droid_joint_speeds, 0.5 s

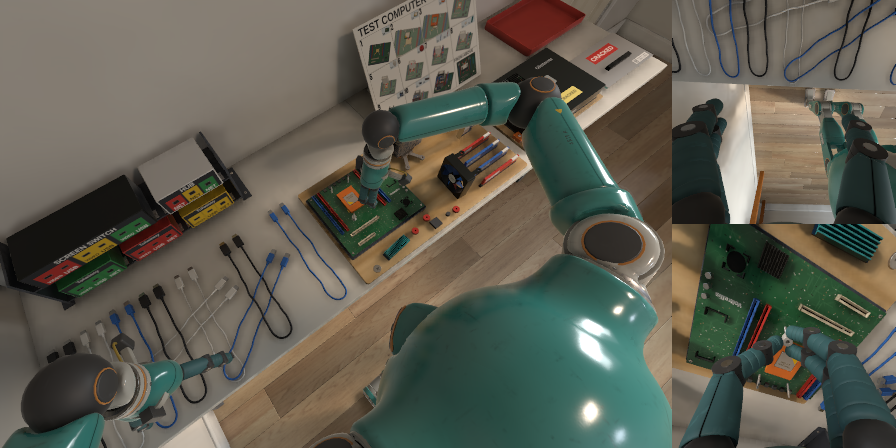R joints 91 58 -66 108 88 -88 -50, 463 -134 71, -2 5 -100, -50 86 5, 2, tips 0 -9 145, 12 10 147, -12 9 147. L joints 53 136 -31 131 -53 71 -65, 303 384 218, 0 0 -100, 0 -100 0, 126, tips 0 75 145, 12 -74 147, -12 -74 147. Torso joints 428. Base. Camera 153 154 795, 38 -21 -90, -58 -81 -5

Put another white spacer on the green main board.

[-0.04, -0.02, -0.02, -0.01, -0.05, 0.03, -0.01, 1.00, 0.000, 0.000, 0.000, 0.000, 0.000, 0.000, 0.000, 0.000, 0.000, 0.00, 0.00, 0.00, 0.00, 0.00, 0.00, 0.00, 0.00, 0.000, 0.000, 0.000, 0.000, 0.000, 0.000, 0.000, 0.000, 0.000, 0.000, 0.000, 0.000, 0.000]
